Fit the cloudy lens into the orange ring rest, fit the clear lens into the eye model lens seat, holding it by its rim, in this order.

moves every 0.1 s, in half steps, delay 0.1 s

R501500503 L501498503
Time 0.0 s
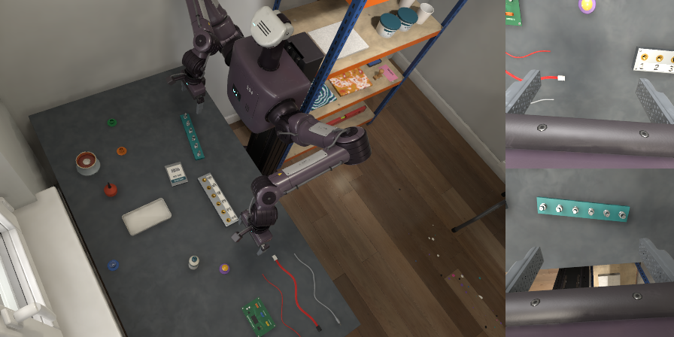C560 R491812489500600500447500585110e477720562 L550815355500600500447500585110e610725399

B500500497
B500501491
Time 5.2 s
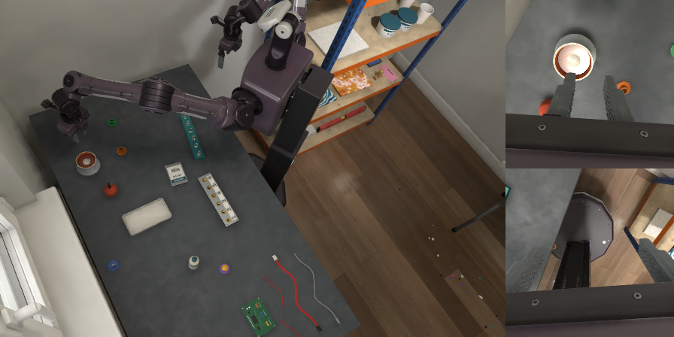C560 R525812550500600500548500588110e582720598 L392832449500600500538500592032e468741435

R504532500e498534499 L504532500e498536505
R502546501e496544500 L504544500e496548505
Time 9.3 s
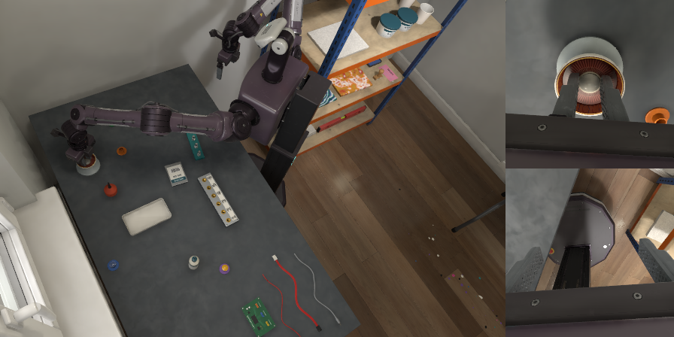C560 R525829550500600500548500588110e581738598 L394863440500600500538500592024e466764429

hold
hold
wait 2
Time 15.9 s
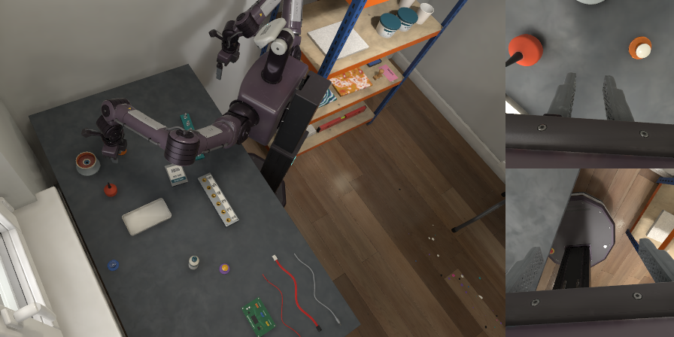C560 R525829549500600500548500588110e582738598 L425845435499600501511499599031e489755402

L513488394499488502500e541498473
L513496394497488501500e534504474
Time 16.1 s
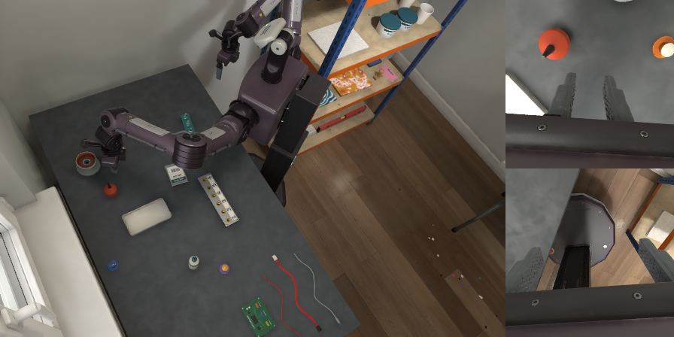C560 R525829549500600500548500588110e582738598 L427844424498600501507499600031e495754398

L513500394497488501500e530504478
L512504396499488502500e525502483
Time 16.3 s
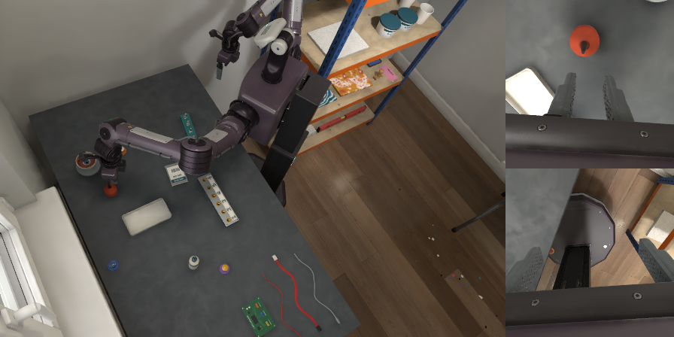C560 R525829549500600500548500588110e582738598 L428843412498600500502500600031e499755395

L512506396499488502500
R504500502 L514508397497488501500
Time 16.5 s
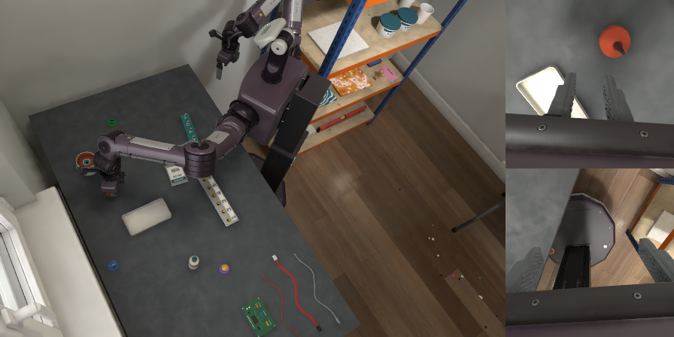C560 R525829549500600500548500588110e581738598 L429844400497600500498500600031e503755393

L513514398497488501500
L512518398499488502500
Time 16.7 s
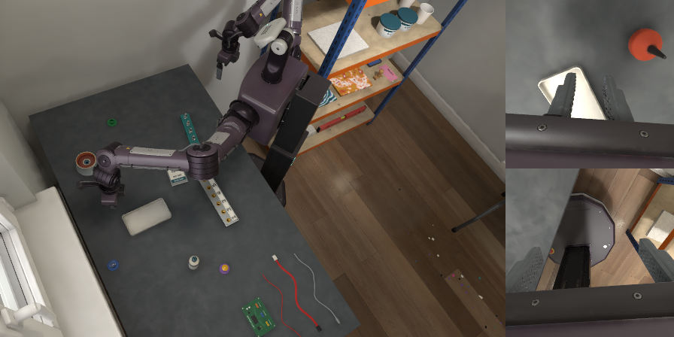C560 R525830549500600500548500588110e581738598 L430845391497600500494500600031e505755391

L512520398499488502500
L513520398499488502500
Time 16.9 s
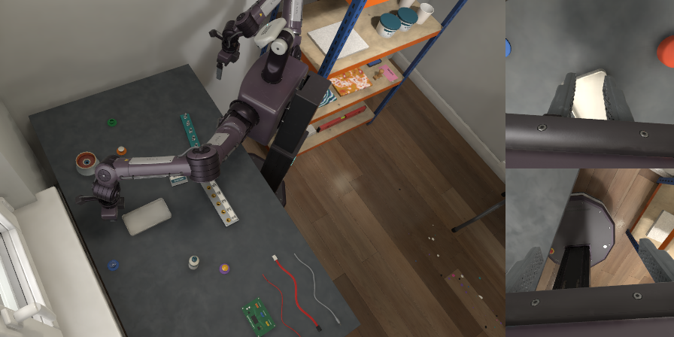C560 R525830550500600500548500588110e581738598 L431848377497600500488500599031e506757390

L513520398499486502500
L513520400499486502500
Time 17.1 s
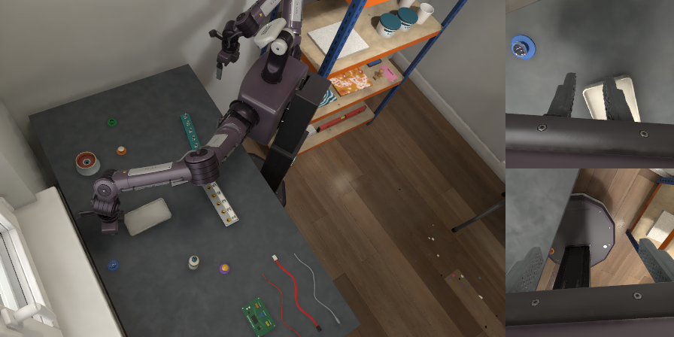C560 R525830549500600500548500588110e582738598 L432850366496600500484500599031e505759389

L513520405497488501500
L511518413497488501500
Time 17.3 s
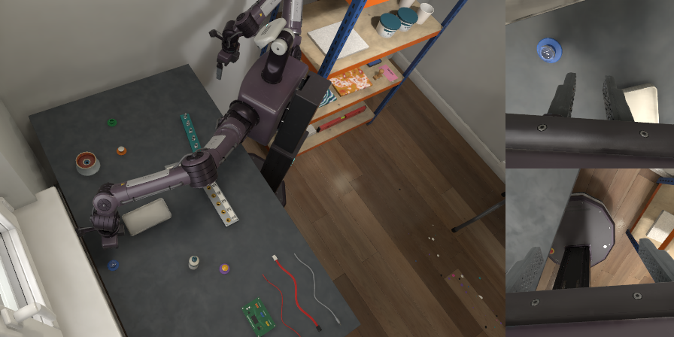C560 R525830549500600500548500588110e582738599 L433852357496600500480499598031e503762388

L508514433499488502500
L507508455499490502500
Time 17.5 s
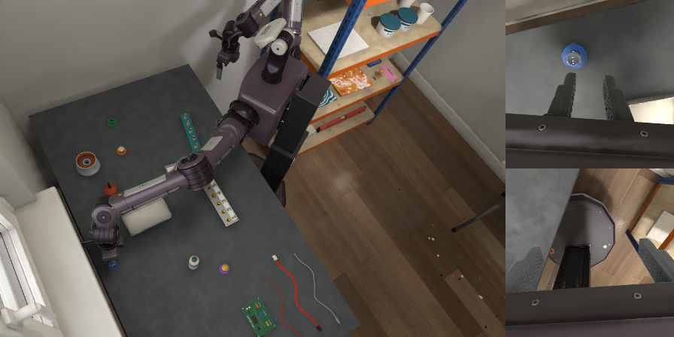C560 R525830549500600500548500588110e582738599 L434855345496600499474500597031e500765388

L505502478499494502500
hold
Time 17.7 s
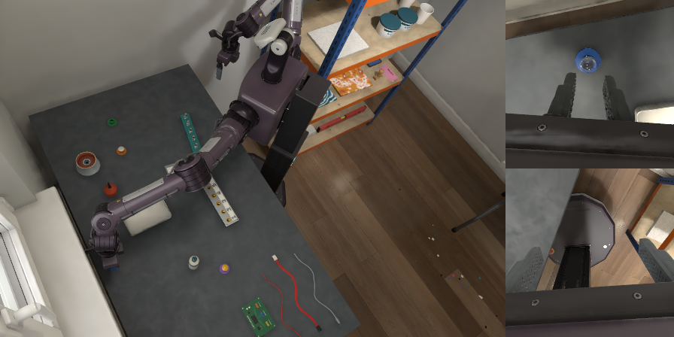C560 R525830549500600500548500588110e582738599 L435856341495600499471500596031e499768388

hold
hold
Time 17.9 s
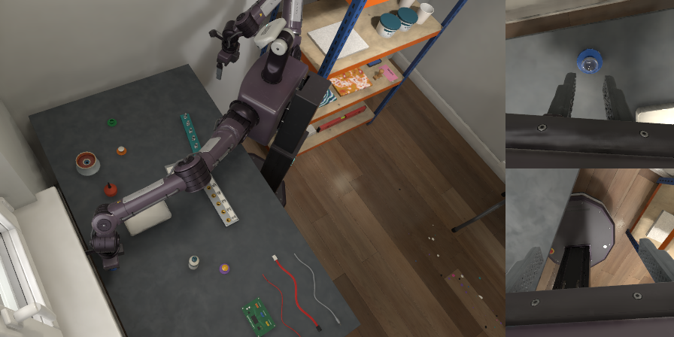C560 R525830550500600500548500588110e582738599 L435856341495600499471500596031e499768387

L500514500
L498532499
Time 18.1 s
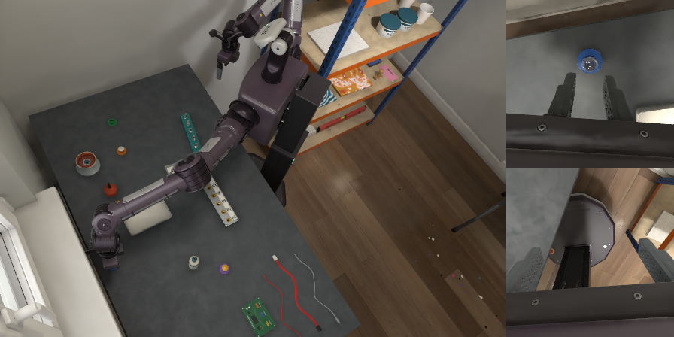C560 R525830550500600500548500588110e582738599 L435856341495600499471500596031e499768387

L498538499
L500534500
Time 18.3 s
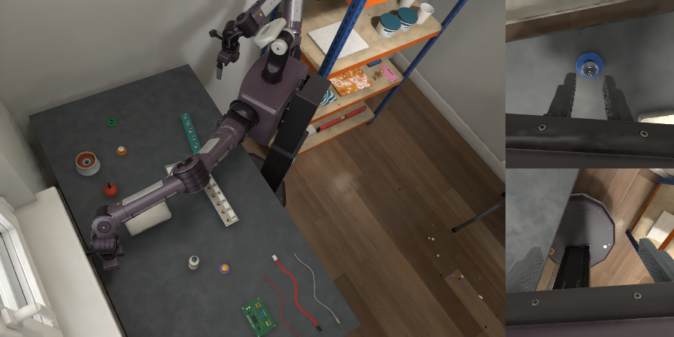C560 R525830550500600500548500588110e582738598 L434860341495600499471500596031e498770387

L501530503
L502522501
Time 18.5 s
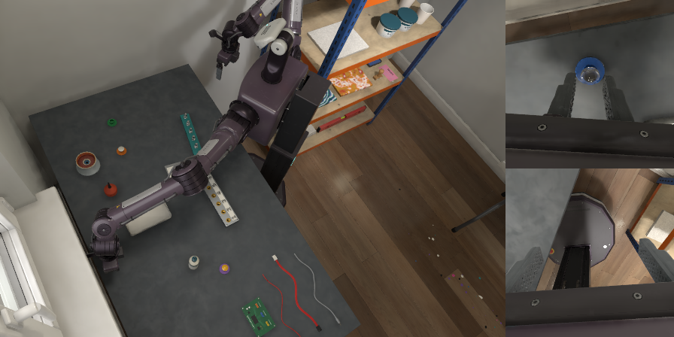C560 R525830549500600500548500588110e582738598 L434865341495600499471500596031e497773387

L504516502
L504510502
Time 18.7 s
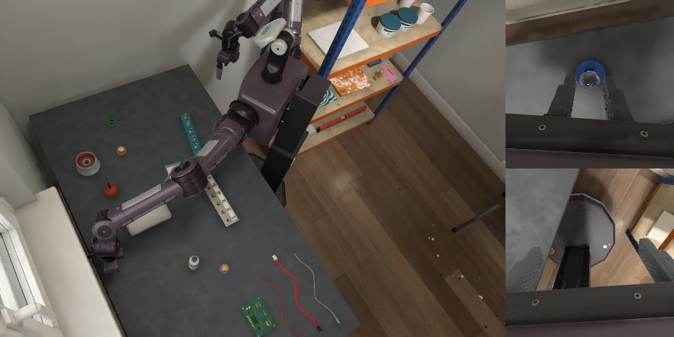C560 R525830550500600500548500588110e582738599 L434867341495600499471500596031e496775386

hold
hold
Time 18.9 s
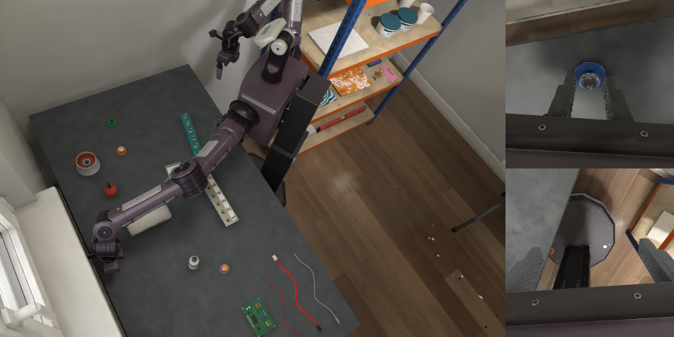C560 R525830549500600500548500588110e582738599 L434868341495600499471500596031e496775386

hold
L504498502500500500497
L504498502500500500496
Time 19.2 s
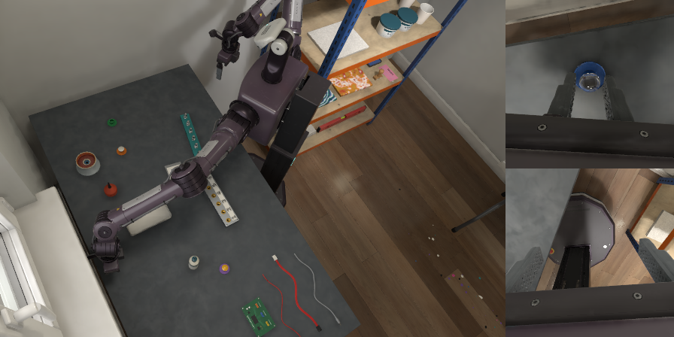C560 R525830550500600500548500588110e582738599 L434868341495600499471500596031e496775386

hold
hold
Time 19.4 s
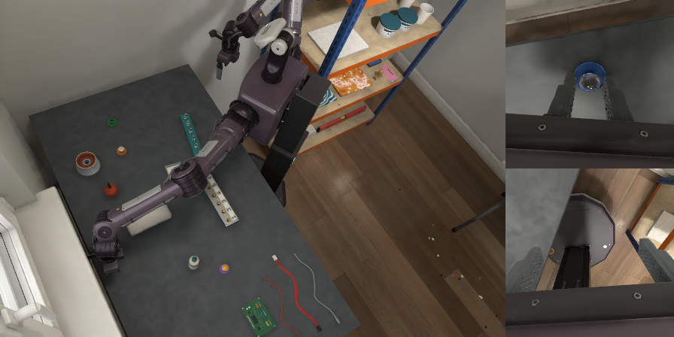C560 R525830550500600500548500588110e582738598 L434868341495600499471500596031e496776386

L504498502500500500497
hold
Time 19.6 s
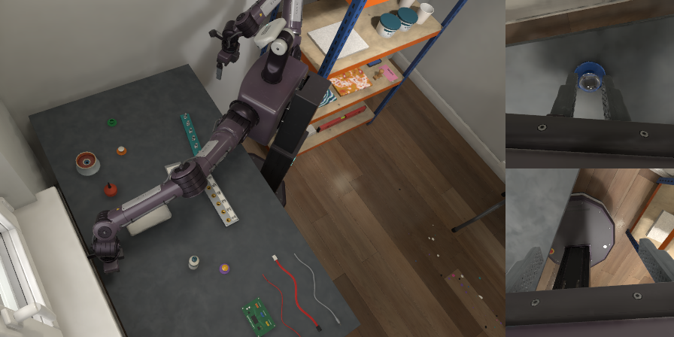C560 R525830549500600500548500588110e582738598 L434868341495600499471500596024e496776386

L504498502500500500497
hold
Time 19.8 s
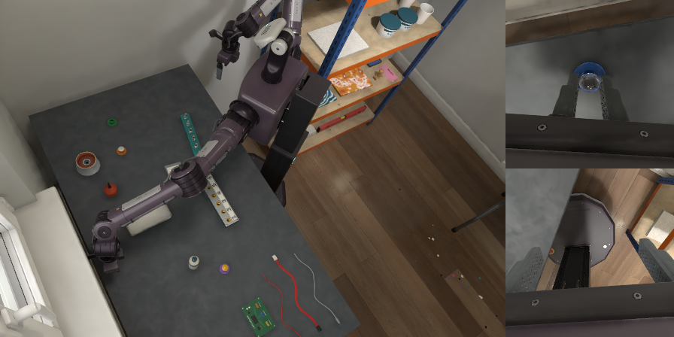C560 R525830549500600500548500588110e582738598 L433868341495600499471500596024e496776386

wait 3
L504486502e500488504
L504472502
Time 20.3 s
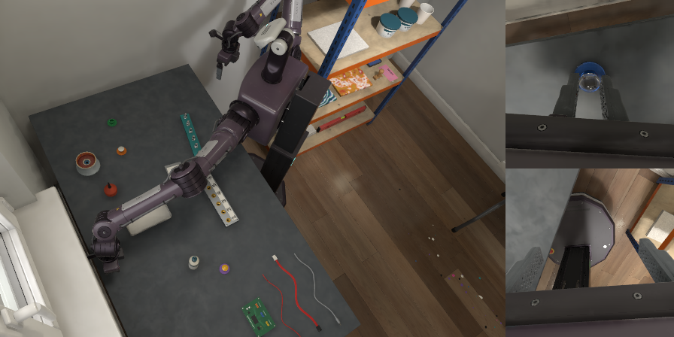C560 R525830549500600500548500588110e582738598 L433868341495600499471500596023e496776386

L500454509
L495444520
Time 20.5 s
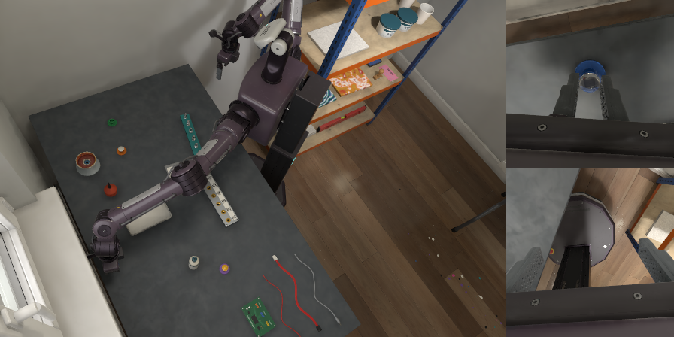C560 R525830549500600500548500588110e582738598 L434866341495600499471500596023e496773387

L486444546499504502500
L477452571500508500500
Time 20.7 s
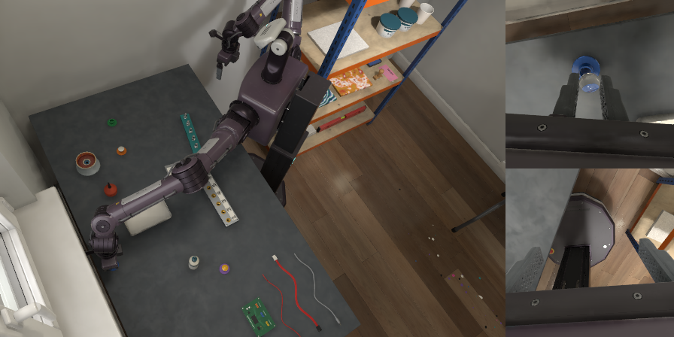C560 R525830549500600500548500588110e582738598 L433860343495600499471500596023e497770388

L469462587500508500500
L466472594500508500500
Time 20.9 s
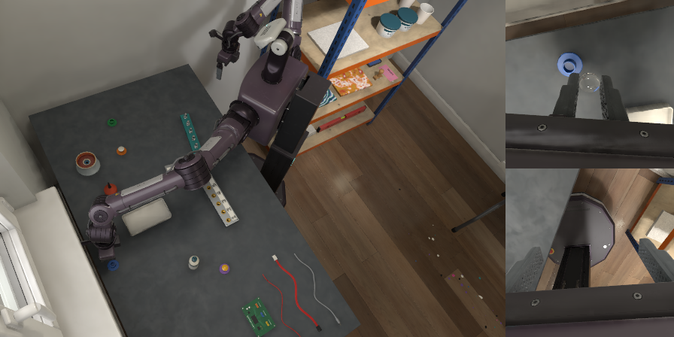C560 R525830549500600500548500588110e582738598 L430855350495600499474500596023e498766389

L465476596500510500500
L466476594500510500500e481480522
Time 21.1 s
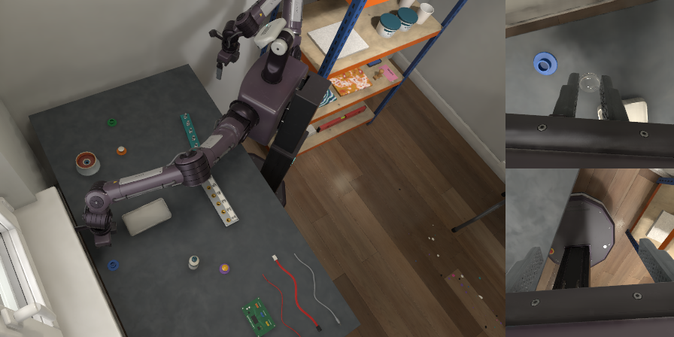C560 R525830550500600500548500588110e582738598 L427852358495600498476500597023e498763390

L465478596500508500500
L464482598500508500500
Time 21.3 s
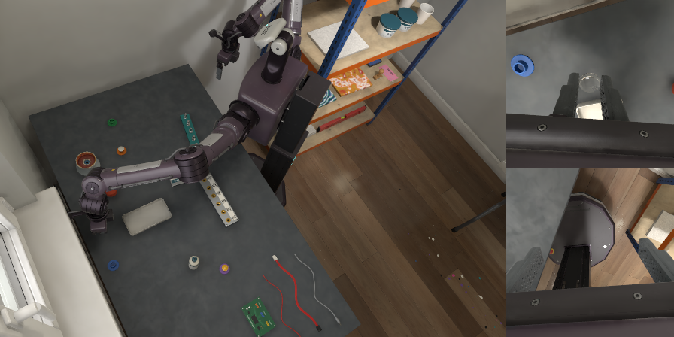C560 R525830550500600500548500588110e582738598 L422850368495600498479501598023e496761392

L464484598502508501500
L464488598502508501500
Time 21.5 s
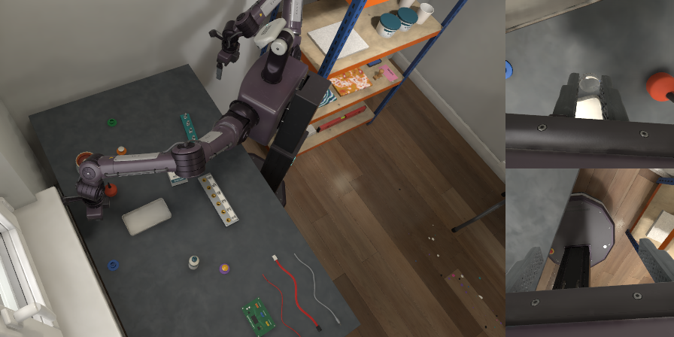C560 R525830550500600500548500588110e582738598 L418848379495600498482501598023e494759395

L465490596502508501500
L465494596502510501500
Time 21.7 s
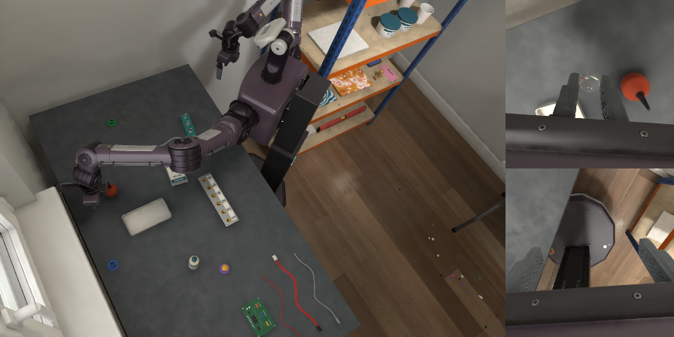C560 R525830550500600500548500588110e582738598 L414846390495600499485501599023e490759398

L464498598500510500500
L462502597500508500500
